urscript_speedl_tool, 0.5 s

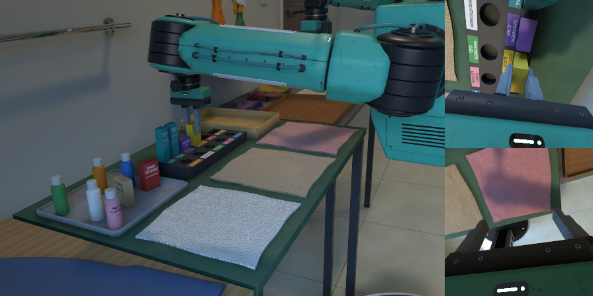R 270 185 1270, 0 100 0, 57 0 82, 110. L -106 344 1168, 0 100 -1, -88 0 48, 21. Base. Camera 1173, -2 33 94, 100 6 0

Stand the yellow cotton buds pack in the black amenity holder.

speedl(in_tool([0.000, 0.000, 0.000, 0.00, 0.00, 0.00]), a=5) # right
rq_move(0) # right
speedl(in_tool([0.000, 0.000, 0.006, 0.00, 0.00, 0.00]), a=5) # left
rq_move(214) # left
set_base([0.000, 0.000, 0.000])
